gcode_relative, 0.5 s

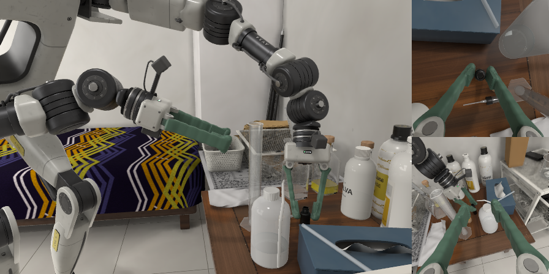R 640 190 262, 73 56 -39, 61 -80 0, 45. L 758 351 65, 18 -35 -92, -90 -44 -1, 23. Camera 966 -250 412, -62 74 -26, 77 64 -2

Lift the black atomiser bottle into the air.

T1 G91 G1 X0.0 Y0.1 Z0.0
T2 G91 G1 X0.1 Y0.2 Z4.2 A-0.1 B0.0 C0.5 S12.1
